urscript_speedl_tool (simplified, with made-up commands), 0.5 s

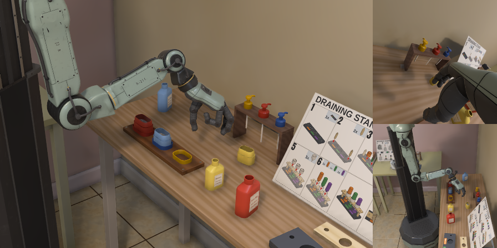R 88 874 1541, 0 100 0, 99 0 -12, 73, tips 19 10 149, 31 102 150, 9 102 150, -13 48 79. Base. Camera 983, 1 49 87, 100 -2 0

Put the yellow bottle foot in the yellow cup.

speedl(in_tool([-0.018, 0.128, 0.010, 0.00, 0.01, 0.71]), a=5)
rq_move(92)
set_thumb([0.000, 0.000, 0.000])
set_index([0.000, 0.000, 0.000])
set_middle([0.000, 0.000, 0.000])
set_ring([0.000, 0.000, 0.000])
set_base([0.000, 0.000, 0.000])
